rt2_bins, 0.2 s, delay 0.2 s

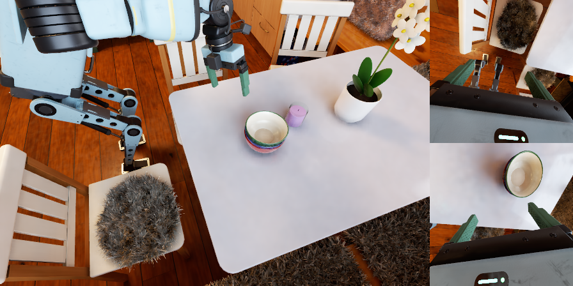R 502 -520 949, 15 -25 -96, 48 -83 29, 110. L 426 -71 1056, 0 0 -100, 0 -100 0, 110. Camera 304 -981 1391, 18 53 -83, 95 -32 0

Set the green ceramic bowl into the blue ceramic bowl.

1 128 128 128 128 128 128 1 128 128 128 128 128 128 0
